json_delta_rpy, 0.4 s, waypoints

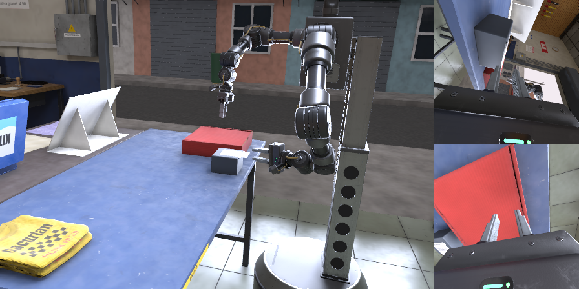R 532 -100 950, 5 13 -99, -1 -99 -13, 35. L 266 302 891, 93 -37 -8, 8 -1 100, 26. Base. Camera 11 1652 1331, 28 -92 -28, -95 -31 4

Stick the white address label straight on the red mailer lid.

{"right": {"position": {"x": 4.3, "y": 1.2, "z": -0.9}, "rotation": {"roll": -1.0, "pitch": -0.3, "yaw": 1.7}}, "left": {"position": {"x": 2.8, "y": -1.7, "z": -16.2}, "rotation": {"roll": -0.1, "pitch": 0.1, "yaw": 0.2}}, "base": {"forward": 0.0, "left": 0.0, "turn_left": -0.1}}
